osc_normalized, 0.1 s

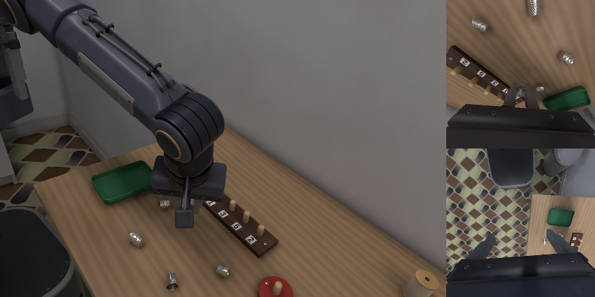R 442 58 242, 0 0 -100, 0 100 0, 110. L 640 277 44, -20 26 -94, -80 -60 0, 16. Camera 917 -24 460, -48 67 -57, 76 64 11

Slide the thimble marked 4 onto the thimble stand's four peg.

[-0.001, -0.002, 0.000, 0.000, 0.000, 0.000, -1.00, -0.010, 0.024, 0.038, -0.075, -0.073, 0.014, 0.77]
